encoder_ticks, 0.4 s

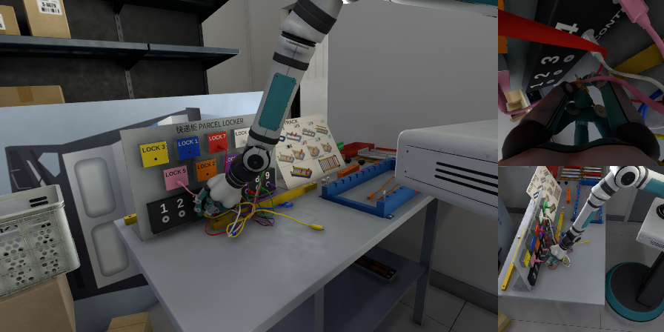R joints -38 58 97 -31 -21 -124, 583 472 60, 42 56 -71, -83 -8 -55, 25, tips 0 17 120, 13 -1 146, -15 -21 75, 12 -15 97, -11 0 145. Torso joints 765. Base. Camera -130 504 386, 94 -23 -27, -26 -96 -7
1611,2704,3146,1697,1814,641,25,0,17,120,13,-1,146,-15,-21,75,12,-15,97,-11,0,145,765,0,0,2048

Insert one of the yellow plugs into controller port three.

1611,2704,3145,1700,1814,637,32,0,28,101,-4,1,136,-13,-18,90,12,-17,93,5,2,135,765,0,0,2048
